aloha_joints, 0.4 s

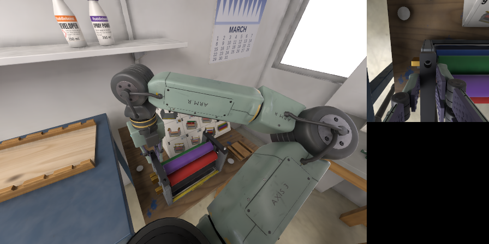R joints 75 111 -55 133 -51 98 53, 497 8 1009, 0 0 -100, 27 -96 0, 19. Torso joints 615. Base. Head -15 39. Camera 238 -23 1355, 74 -21 -64, -27 -96 0
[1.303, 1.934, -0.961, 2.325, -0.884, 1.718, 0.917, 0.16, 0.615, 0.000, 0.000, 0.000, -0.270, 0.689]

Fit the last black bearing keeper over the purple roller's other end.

[1.304, 1.927, -0.976, 2.340, -0.899, 1.706, 0.920, 0.00, 0.615, 0.000, 0.000, 0.000, -0.270, 0.689]
